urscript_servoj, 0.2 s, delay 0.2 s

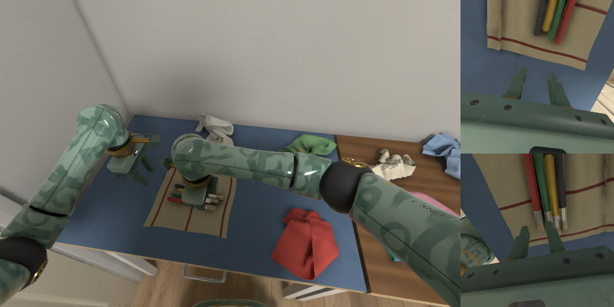R joints 62 -2 -83 81 90 -111 36, 394 76 841, 1 0 -100, 98 -18 1, 30. L joints 32 26 -21 96 95 -137 -22, 465 246 858, -2 -15 -99, -99 16 -1, 39. Torso joints 354. Base. Head 0 52. Camera 136 0 1383, 62 0 -79, 0 -100 0
servoj([1.0747, -0.0297, -1.4490, 1.4061, 1.5743, -1.9368, 0.6269]) # right
rq_move(185) # right
servoj([0.5499, 0.4585, -0.3634, 1.6762, 1.6532, -2.3920, -0.3790]) # left
rq_move(165) # left
set_torso([0.354])
set_base([0.000, 0.000, 0.0000])
set_head([0.0016, 0.9071])

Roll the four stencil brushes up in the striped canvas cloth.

servoj([1.0517, 0.0438, -1.4942, 1.5792, 1.5884, -1.9718, 0.7516]) # right
servoj([0.4260, 0.4867, -0.4326, 1.8849, 1.6300, -2.4524, -0.1945]) # left
rq_move(186) # left
set_base([0.000, 0.000, 0.0003])
set_head([0.0016, 0.9082])
